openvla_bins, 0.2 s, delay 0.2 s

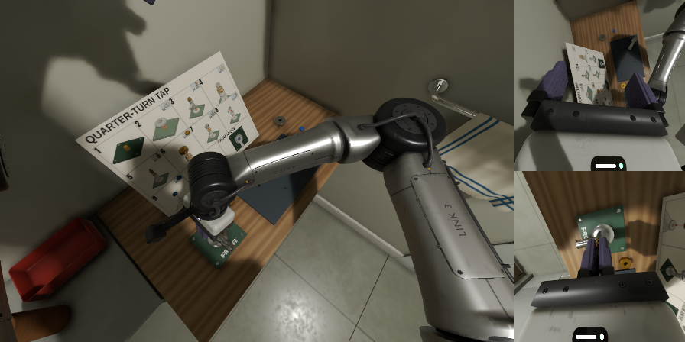R -114 133 430, -23 67 70, -74 -59 32, 5. L -132 -234 191, 50 -12 86, 49 86 -16, 94. Base. Head -4 62. Camera 574, 0 -48 -88

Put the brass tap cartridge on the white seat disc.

128 130 131 128 128 128 0 128 128 128 128 128 128 255 128 128 128 128 128
